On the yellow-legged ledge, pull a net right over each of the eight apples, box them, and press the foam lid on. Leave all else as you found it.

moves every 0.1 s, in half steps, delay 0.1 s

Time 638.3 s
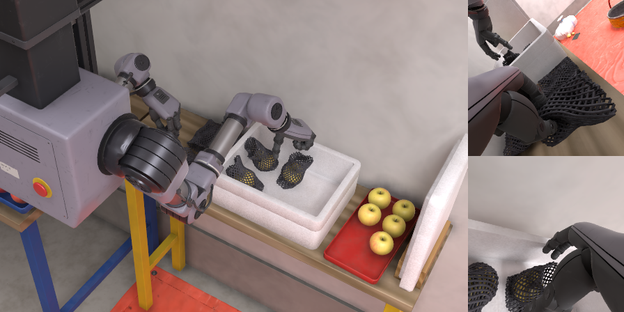C543 R556805582500600501587500549080t515499625i525594626m505594626r489540566l473538560e487787514 L469821609511599496413511547006t515464624i521444625m505443625r489459563l473462557e412790555

R483388528505474518500 L549480490467478505500m500501500l500500501
R479392533504472520500 L547482491467478505500m500501500
R472392536504470520500 L544482493467476505500
R471394535504470520500 L547480491467476505500
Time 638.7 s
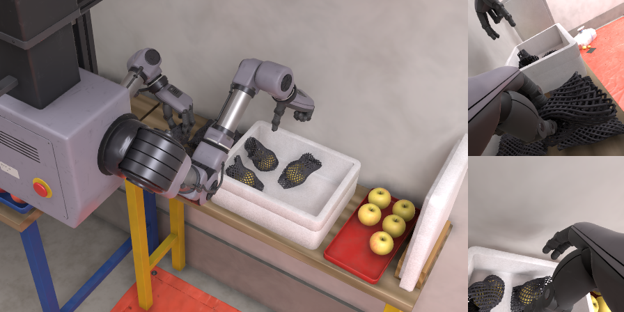C543 R551783588487599503576508564080t515499625i525594626m505594626r489540566l473538560e495777524 L479817606508596475406516529006t515464624i521444625m505443625r489460564l473462558e417786558

R472410529505474516500 L547482489467478505500
R476430524504478514500 L547484489467478507500
R486460512501488509500 L545484489467476507500
R496484505501496504500 L547484489467476507500
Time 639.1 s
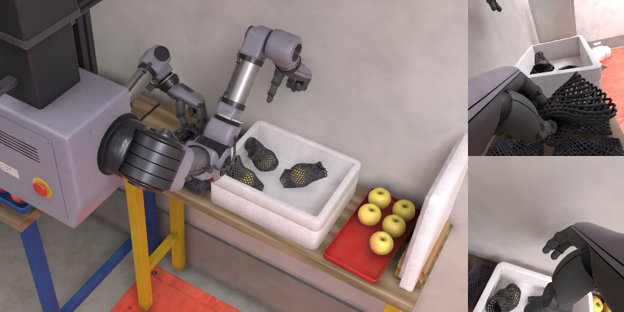C543 R545765594476597502563514577080t515499625i525594626m505594626r489540566l473538560e501768530 L488813603510588454402516510006t515464624i521444625m505443625r489460564l473462558e421782561

L545484489469478507500
L547482491467478507500
L544482493467478505500
L545482495467478505500
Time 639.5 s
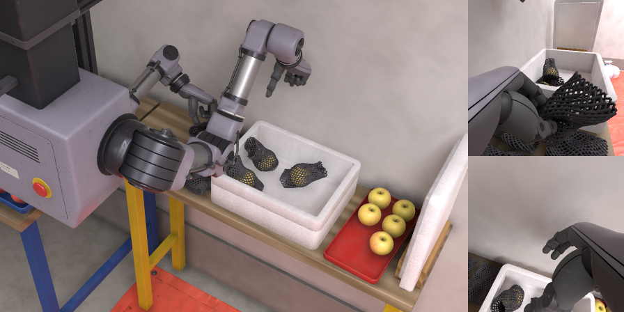C543 R545765594475597502562514577080t515499625i525594626m505594626r489540566l473538560e501768530 L498809600514576436401511491006t515464624i521444625m505443625r489460564l473462558e425779563

L544484494467478507500
L545484497467478507500
L542484498467478507500
L541484502467478507500
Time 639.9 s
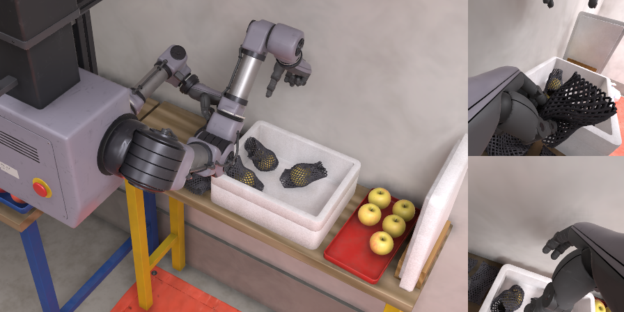C543 R545765594475597503562514577080t515499625i525594626m505594626r489540566l473538560e501768530 L508805599522560423403502474006t515464624i521444625m505443625r489460564l473462558e428775565

L541484502465480506500
L541484502467480507500
L541484502467480507500
L541484504465480506500
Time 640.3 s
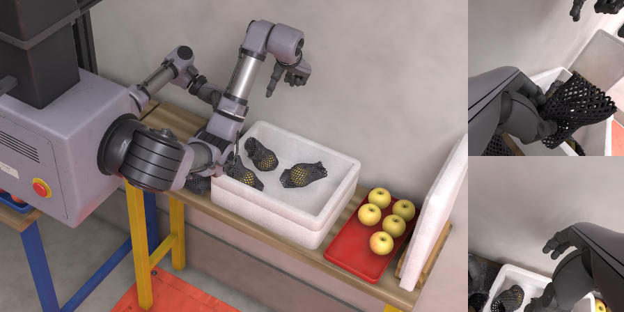C543 R545765594475597503562514577080t515499625i525594626m505594626r489540566l473538560e501768530 L516801599531541414408489462006t515464624i521444625m505443625r489460564l473462558e430772567

L541484504465480506500
L541484504467480507500
L535488502471482506500
L525492501478488504500
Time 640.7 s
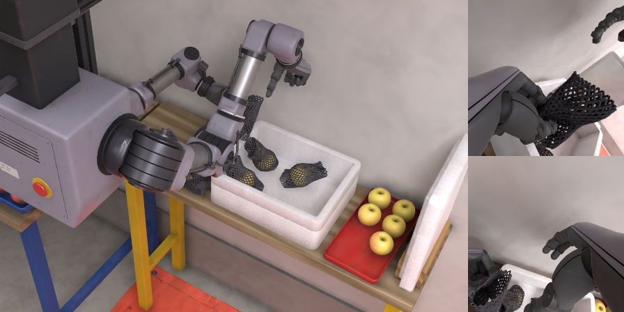C543 R545765594475597503562514577080t515499625i525594626m505594626r489540566l473538560e501768530 L524797599540523411414477455006t515464624i521444625m505443625r489460564l473462558e432769568

L512494502489494503500
L506496502496496501500
hold
hold
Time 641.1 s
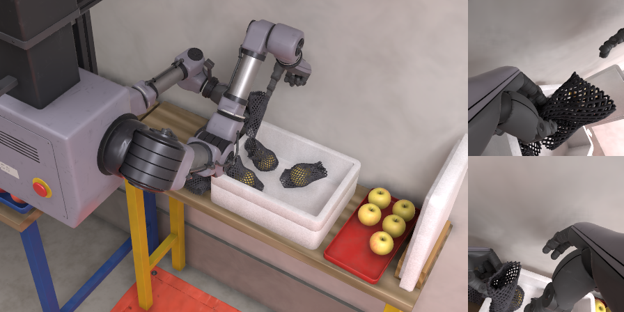C543 R545765594475597503562514577080t515499625i525594626m505594626r489540566l473538560e501768530 L528796599545515412418470452006t515464624i521444625m505443625r489460564l473462558e433768568

hold
hold
B501492500
B501477500
B501460500
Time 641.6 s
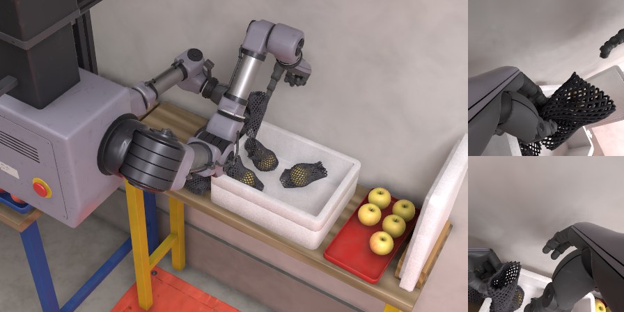C543 R546765594475597503562514577080t515499625i525594626m505594626r489540566l473538560e504768529 L528796599545515412418470452006t515464624i521444625m505443625r489460564l473462558e436768567

B501450500
B501450500
B501457500
B500473500
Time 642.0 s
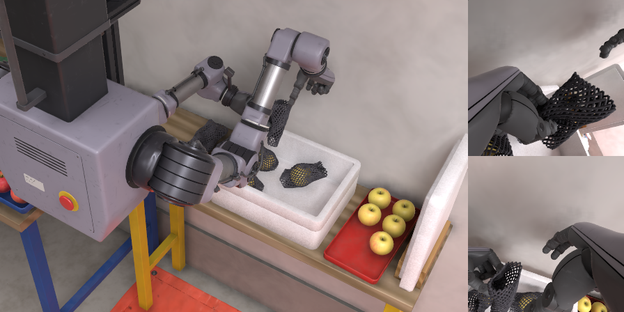C543 R562765584475597502562514577080t515499625i525594626m505594626r489540566l473538560e518768521 L544796590546515412417470452006t515464624i521444625m505443625r489460564l473462558e450768559

hold
hold
hold
hold
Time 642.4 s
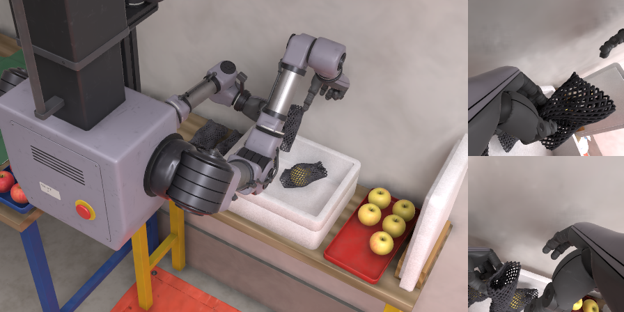C543 R567765581475597503562514577080t515499625i525594626m505594626r489540566l473538560e523768517 L550796587545515412418470452006t515464624i521444625m505443625r489460564l473462558e455768555

hold
hold
hold
R496508499498500499500t500496500i500504500m500504500 L514500496
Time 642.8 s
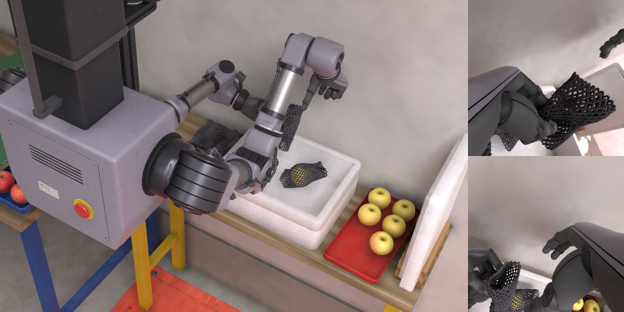C543 R567765581475597503562514577080t515499625i525594626m505594626r489540566l473538560e523768517 L550796586545515412418470452006t515464624i521444625m505443625r489460564l473462558e455768555

R492518498497500497500t500493500i501508500m500508500 L530500490502502501500
R489528496495498494500t501491499m500511500 L539500489
R487536496495498494500t501493499i501507499 L536500490502502501500
R484550497 L523500494502502501500
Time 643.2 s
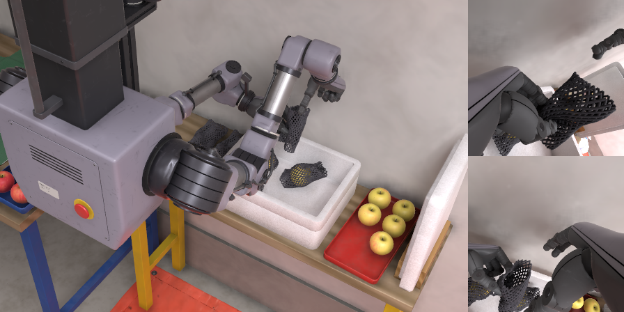C543 R566768581477597501562514577095t515492624i526602625m505602626r489540566l473538560e521770517 L555796585545516412417470453006t515464624i521444625m505443625r489460564l473462558e459763557

R485560500t500498499 L509500499
R487558500498500499500t500499500
R490554499
R491546501
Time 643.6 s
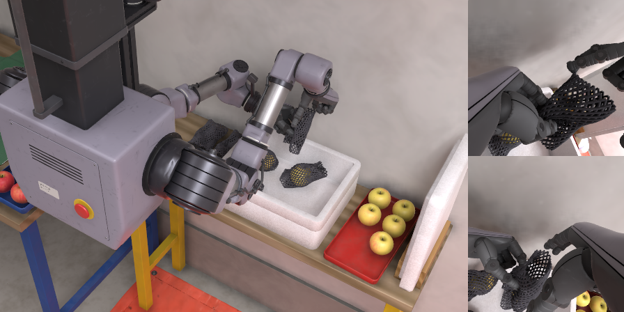C543 R563780580478598499562515577096t515488623i526604625m505606626r489540566l473538560e514776513 L557796584544516412417470453006t515464624i521444625m505443625r489460564l473462558e461757560

R493544504
R495534503
R498526501
R498514499
